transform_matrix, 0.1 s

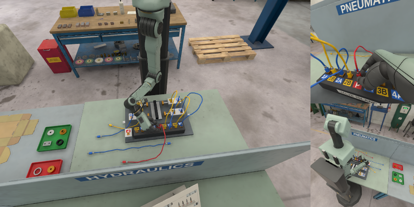R 458 55 103, -10 68 -72, 98 17 3, 2, tips 22 43 147, 21 74 151, 9 54 76, -14 52 67. Base. Camera 973 75 1033, -62 -4 -79, -5 100 -1
matrix: -0.145 0.984 -0.100 0.458 0.710 0.174 0.682 0.055 0.689 0.027 -0.724 0.103; gripper: 0.002; thumb: 0.022 0.043 0.147; index: 0.021 0.074 0.151; middle: 0.009 0.054 0.076; ring: -0.014 0.052 0.067
base: 0.000 0.000 0.000

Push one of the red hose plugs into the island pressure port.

matrix: -0.144 0.984 -0.101 0.459 0.714 0.174 0.678 0.042 0.685 0.026 -0.728 0.115; gripper: 0.007; thumb: 0.021 0.037 0.147; index: 0.020 0.078 0.149; middle: 0.009 0.053 0.077; ring: -0.014 0.051 0.069
